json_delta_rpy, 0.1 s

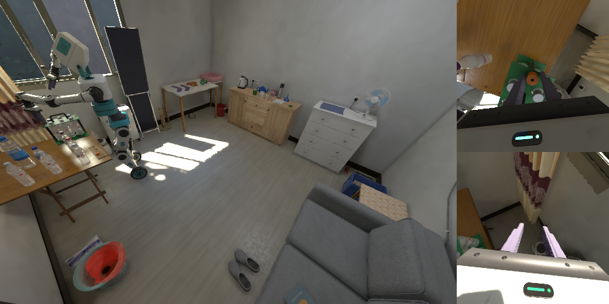R 461 -464 1108, 54 -19 -82, -33 -94 0, 50. L 566 -40 917, 1 0 -100, 75 -66 1, 41. Base. Camera -130 2023 1783, -48 -61 -63, -83 56 8

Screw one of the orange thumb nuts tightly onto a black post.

{"left": {"rotation": {"roll": 0.0, "pitch": 0.0, "yaw": 0.3}, "grip": 0.01}}
